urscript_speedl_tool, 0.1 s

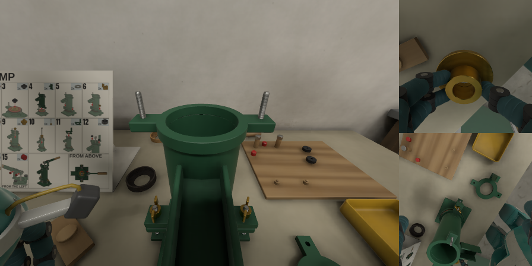R 197 -76 164, -1 100 0, 48 1 -88, 126, tips 0 -75 146, 12 74 147, -12 74 147. L -181 226 37, -13 99 -7, 51 0 -86, 29, tips 0 23 145, 12 -24 146, -12 -23 146. Base. Head 0 30. Camera 309, 0 50 87, 100 0 0

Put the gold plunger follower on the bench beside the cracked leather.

speedl(in_tool([0.000, 0.000, 0.000, 0.00, 0.00, 0.00]), a=5) # right
rq_move(0) # right
set_thumb([0.000, 0.000, 0.000]) # right
set_index([0.000, 0.000, 0.000]) # right
set_middle([0.000, 0.000, 0.000]) # right
speedl(in_tool([0.007, -0.175, -0.163, -0.03, 0.12, 0.00]), a=5) # left
rq_move(226) # left
set_thumb([0.000, 0.000, 0.000]) # left
set_index([0.000, 0.000, 0.000]) # left
set_middle([0.000, 0.000, 0.000]) # left
set_base([0.000, 0.000, 0.00])
set_head([0.00, 0.00])
